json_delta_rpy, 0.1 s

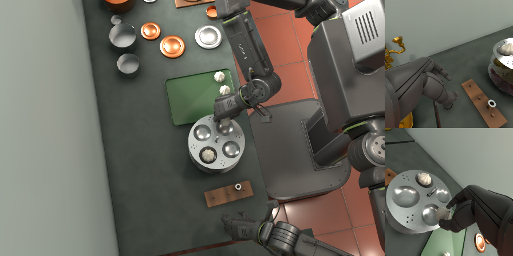R 393 7 167, -1 -1 -100, 100 2 -1, 15, tips 13 19 104, 13 57 105, 5 37 58, -8 34 51, -18 34 46. L 427 280 131, 0 -47 -88, -100 0 0, 17, tips 13 -19 105, 13 -60 105, 5 -37 62, -8 -34 55, -18 -33 50. Base. Camera 561 362 1402, -5 -27 -96, -98 20 0

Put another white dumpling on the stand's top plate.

{"right": {"position": {"x": 0.0, "y": 0.9, "z": -0.9}, "grip": 0.00}}
